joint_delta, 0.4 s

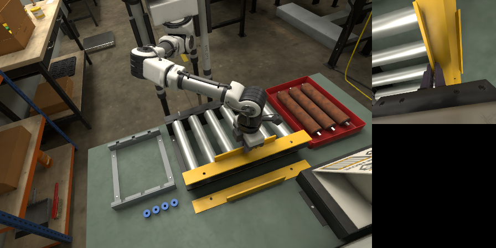R joints 38 110 -99 88 110 -82 136, 798 55 149, 0 0 -100, 100 1 0, 6. Torso joints 612. Base. Camera 1137 -170 768, -65 8 -76, 28 95 -15

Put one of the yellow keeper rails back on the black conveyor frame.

R500498500500498502502495 B500500500
